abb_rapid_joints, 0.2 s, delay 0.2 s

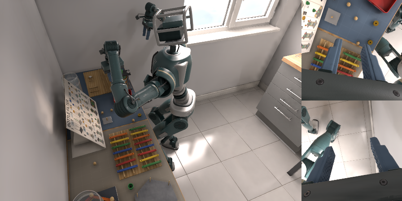R joints 118 72 -68 121 -57 115 20, 301 -288 340, 14 11 -98, 64 -77 0, 60. L joints 136 73 -90 120 -55 110 16, 303 287 341, 13 -11 -99, -65 -76 0, 32. Torso joints 333. Base. Camera -142 1042 979, 20 -70 -69, -95 -30 2
T_ROB_R: MoveAbsJ [117.6,72.0,-68.2,120.9,-57.0,114.6,20.4], vmax, fine, tool0;
T_ROB_R: g_MoveTo 59.7;
T_ROB_L: MoveAbsJ [136.4,72.7,-90.0,120.5,-55.2,109.6,16.5], vmax, fine, tool0;
T_ROB_L: g_MoveTo 32.4;
Set_torso [332.8];
Set_base [0.0,0.0,0.0];

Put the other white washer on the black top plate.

T_ROB_R: MoveAbsJ [117.6,72.0,-68.3,120.9,-57.1,114.6,20.5], vmax, fine, tool0;
T_ROB_L: MoveAbsJ [136.4,72.8,-90.0,120.4,-55.3,109.6,16.4], vmax, fine, tool0;
Set_base [8.2,16.3,9.5];
